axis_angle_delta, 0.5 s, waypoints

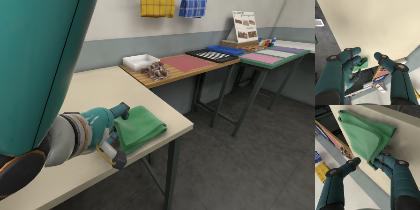R 442 -98 834, 59 -54 -60, -4 73 -69, 31, tips 0 -25 145, 12 23 147, -12 23 147. L 457 138 926, 32 -39 -86, 94 2 35, 30, tips 0 24 146, 12 -23 147, -12 -23 147. Base. Head -33 34. Camera 182 -48 1062, 69 -45 -56, -55 -84 0

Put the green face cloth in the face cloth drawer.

right position: -0.3 3.2 4.5; rotation: -0.35 0.93 -0.12 0.1; gripper: 3.6; thumb: 0.0 -0.3 0.0; index: 0.0 0.3 0.0; middle: 0.0 0.2 0.0
left position: 0.0 -0.1 -0.1; rotation: -0.41 -0.22 -0.88 0.6; thumb: 0.0 0.0 0.0; index: 0.0 0.0 0.0; middle: 0.0 0.0 0.0
base: 0.0 0.0 0.0
head: 0.2 -0.1
